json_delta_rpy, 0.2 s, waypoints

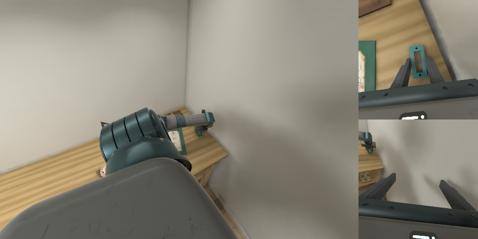R 529 -142 641, 60 57 -57, 79 -52 31, 128. L 509 623 18, 5 38 -92, 99 -15 0, 41. Base. Head 66 46. Camera 88 74 849, 28 63 -72, 91 -41 0

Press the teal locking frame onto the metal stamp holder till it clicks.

{"right": {"position": {"x": -0.1, "y": 0.0, "z": 0.0}, "rotation": {"roll": 0.1, "pitch": 0.0, "yaw": 0.0}}, "left": {"position": {"x": -0.4, "y": 0.0, "z": 7.7}, "rotation": {"roll": -0.2, "pitch": -0.4, "yaw": 0.0}, "grip": 0.24}, "base": {"forward": -0.1, "left": -0.1, "turn_left": 0.0}, "head": {"pan": -0.1, "tilt": 0.0}}
